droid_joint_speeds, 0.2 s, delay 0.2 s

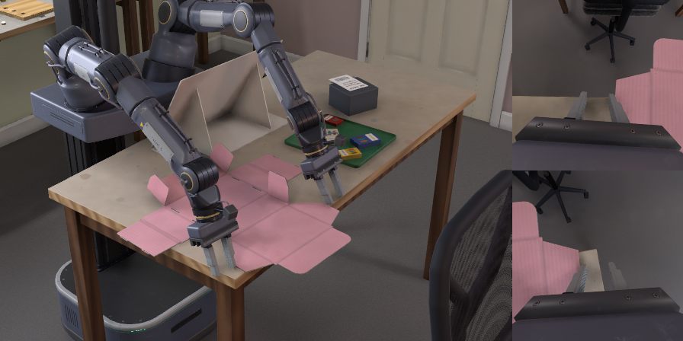R joints 12 78 0 40 -24 40 0, 732 -310 815, 34 -3 -94, -2 -100 3, 40. L joints -9 81 -10 51 -34 27 33, 734 108 816, 47 3 -88, 2 -100 -3, 40. Torso joints 587. Base. Camera 1762 -1329 1897, -58 64 -50, 74 67 0

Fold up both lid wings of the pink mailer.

[-0.01, 0.00, 0.00, 0.00, 0.00, 0.00, 0.01, 0.63, -0.01, 0.00, 0.00, 0.00, 0.00, 0.00, 0.01, 0.64, -0.001, 0.000, 0.000, 0.00]
